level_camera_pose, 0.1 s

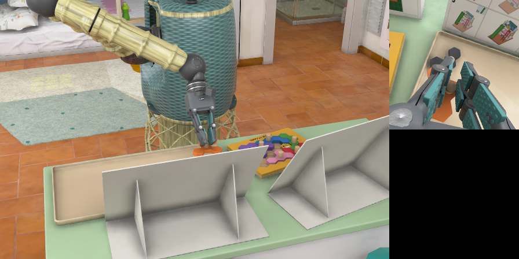R 27 742 1320, 19 74 -64, -96 -1 -29, 15. Camera 853, -1 47 88, 100 2 0
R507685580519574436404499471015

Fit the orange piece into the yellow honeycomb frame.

R516685581530574440411500454015
